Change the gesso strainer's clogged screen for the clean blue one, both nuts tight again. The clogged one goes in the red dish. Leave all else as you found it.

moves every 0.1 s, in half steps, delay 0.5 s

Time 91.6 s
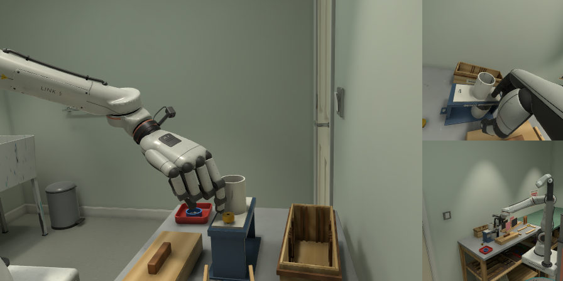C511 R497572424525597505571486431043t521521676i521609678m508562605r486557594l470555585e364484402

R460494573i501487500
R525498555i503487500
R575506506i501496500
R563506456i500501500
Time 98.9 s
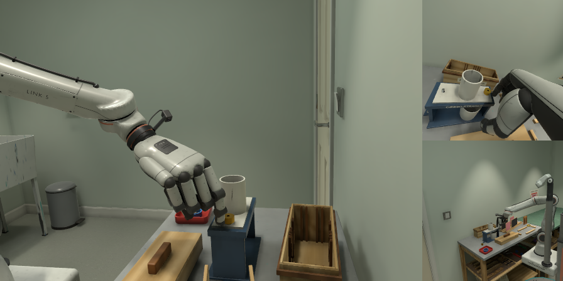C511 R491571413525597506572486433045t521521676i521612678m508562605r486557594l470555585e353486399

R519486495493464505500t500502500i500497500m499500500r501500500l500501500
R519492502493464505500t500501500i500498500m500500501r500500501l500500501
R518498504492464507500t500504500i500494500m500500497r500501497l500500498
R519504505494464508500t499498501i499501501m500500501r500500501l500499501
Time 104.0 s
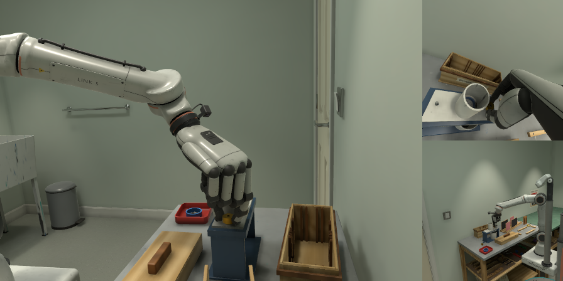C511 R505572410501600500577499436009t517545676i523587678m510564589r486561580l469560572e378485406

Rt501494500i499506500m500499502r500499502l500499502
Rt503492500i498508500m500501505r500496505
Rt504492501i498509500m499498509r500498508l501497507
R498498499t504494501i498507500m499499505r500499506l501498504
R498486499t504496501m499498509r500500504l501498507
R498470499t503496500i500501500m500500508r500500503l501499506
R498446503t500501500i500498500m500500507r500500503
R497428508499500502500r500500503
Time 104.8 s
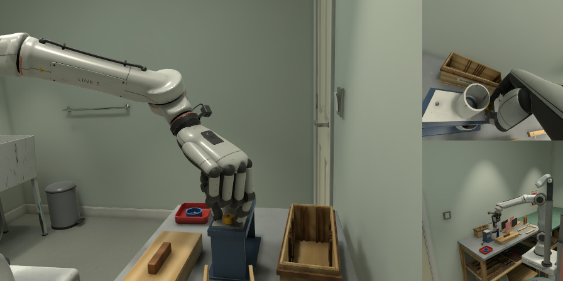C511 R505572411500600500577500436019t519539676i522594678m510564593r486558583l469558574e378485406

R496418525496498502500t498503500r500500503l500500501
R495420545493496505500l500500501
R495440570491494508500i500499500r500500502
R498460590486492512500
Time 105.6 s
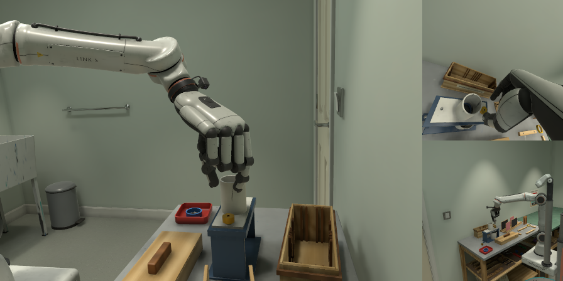C511 R504551417499600496578499437022t521536677i521598678m509562605r486558593l470555584e378485407

R514570582484490513500
R508580570488492508500
R506588561491494508500
R502592555492494507500
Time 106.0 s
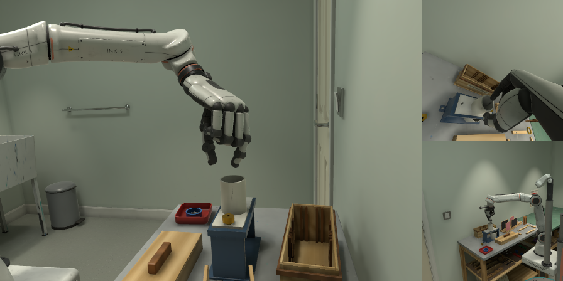C511 R506548439490598481583498444022t521536677i521598678m509562605r486557594l470555585e394489418

R502596550495496503500
R499596543496496502500
R500596533498496503500
R499590524499498502500
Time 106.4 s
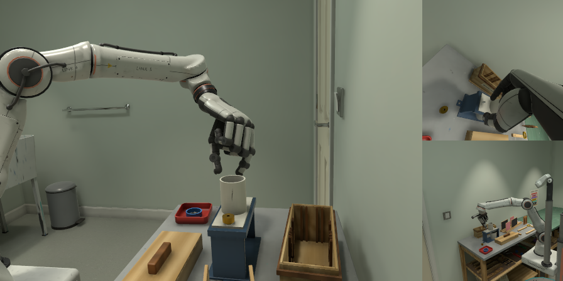C511 R508563455483593469586499449022t521536677i521598678m509562605r486557594l470555585e406496430

R498568512
R498540503
R498516499
R498502499
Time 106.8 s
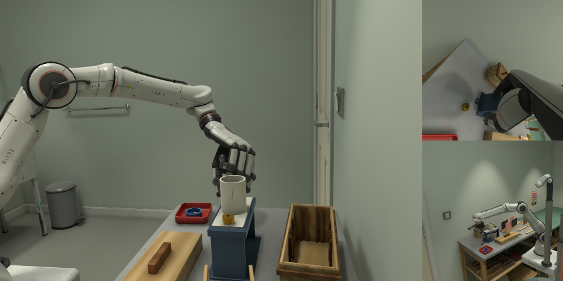C511 R509584465480591463588500452022t521536677i521598678m509562605r486557594l470555585e412503439

hold
hold
R498498499
hold
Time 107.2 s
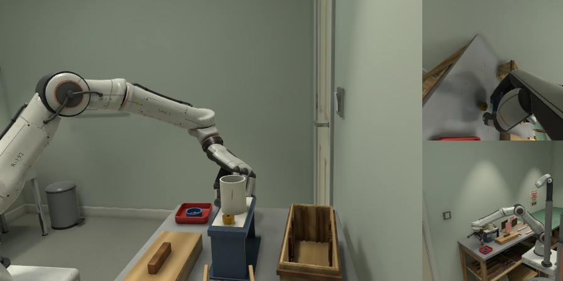C511 R509597468480590462588500452022t521536677i521598678m509562605r486557594l470555585e415506441

hold
R497506498
R497514498
R497516498
R498514499
R498510499
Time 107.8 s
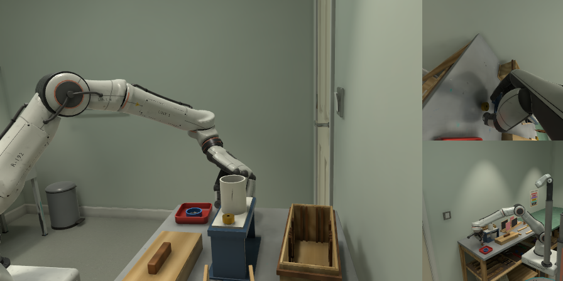C511 R509597468480591463588500452022t521536677i521598678m509562605r486557594l470555585e415506441

R497506498t500503500i500497500
R497504498t501508500i500492500
Rt501512500i501488500
Rt501508500i501490500
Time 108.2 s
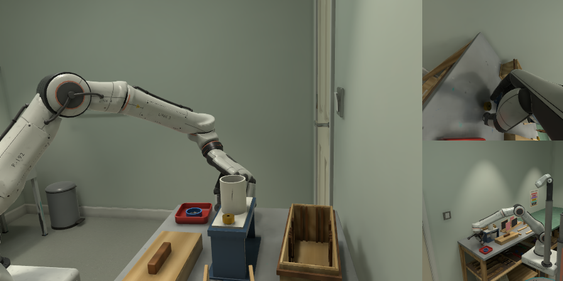C511 R509601468480591463588500452022t521536677i521598678m509562605r486557594l470555585e415506441

Rt501506498i501493498m500500499r500500499l501500499
Rt501510497i502487496m500500496r500500496l501500496
Rt501513497i502485496m500500495
Rt502513497i502487497m500500495r499500496l501501496
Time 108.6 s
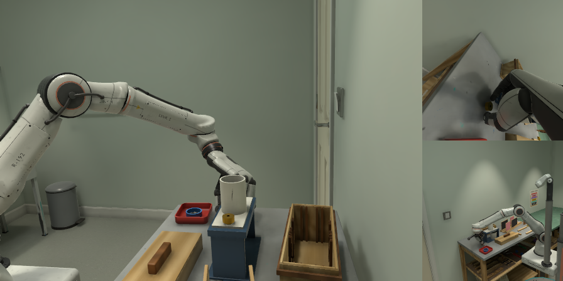C511 R509601468480591463588500452014t520542677i521593679m509562605r486557594l470555585e415506442

Rm500500495r499500496l501501496
R497502498m500500496r500500496
R497490498m500500496r500501496l500501497
R497470498m500500496r500501496l500501497
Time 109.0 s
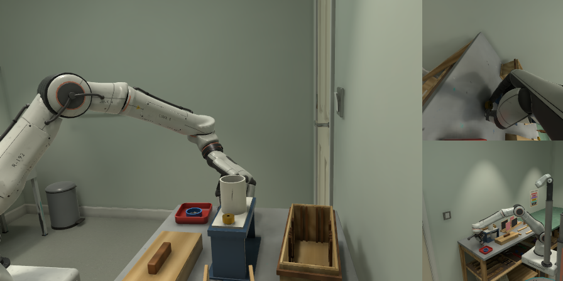C511 R509601468480591463588499452006t521547676i522588678m509562602r486557590l470556581e415506442

R501438493t501510497i501490497m500500496r500501496l500501497
R504410488t501506498i501493498m500500496r500501496l500501497
R511396476t500505499i500495499m500501497r499502498l500501498
R517398462t501507498i501493498r499502499
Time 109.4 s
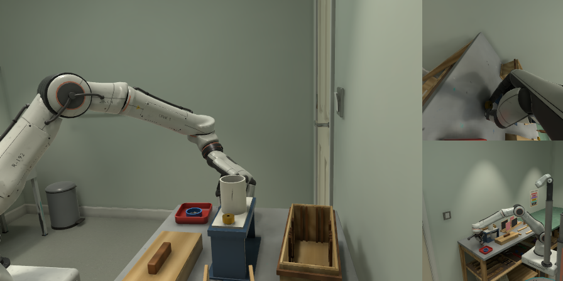C511 R509601468480591463588500452006t521547676i522587678m509562596r486557586l470557577e415506441

R513406444499500502500t500508498i501492498m500501499r499502499
R507416429t501509497i502490497m500501499
R503440418t501511497i502489497m500500498r500501499l500501499
R500468416t501512497i502488497r500501499
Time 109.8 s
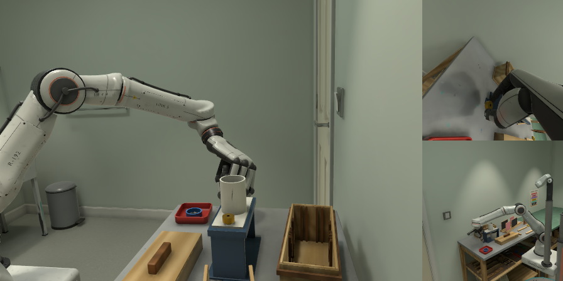C511 R511584465480591463588500452007t521547676i522588678m509563591r486559581l469558574e412503438

R500496442m500500499
R500514472i501488496
R499516492
Rt501510498i501489497
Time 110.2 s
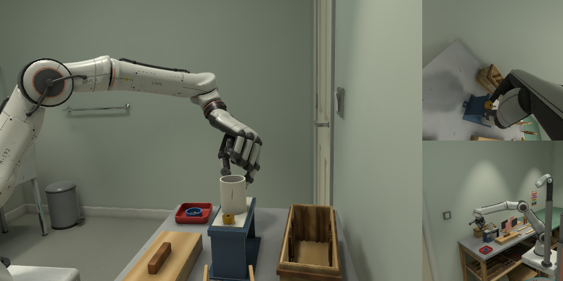C511 R513567451480591463588500452007t521547676i522587678m509564590r485560580l469559573e408497430

Rt501506498i501494498
Rt501505499i501495499m500500501l501499501
Rm500499502r500499501
Rt500506499m500499503r500499502l501499502
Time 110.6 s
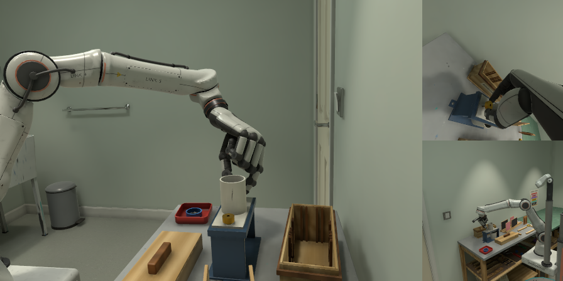C511 R513568443479591463588501452007t521547676i522587678m510564589r486561580l468560572e407495426

hold
hold
R497498498
R495498496
R495502496
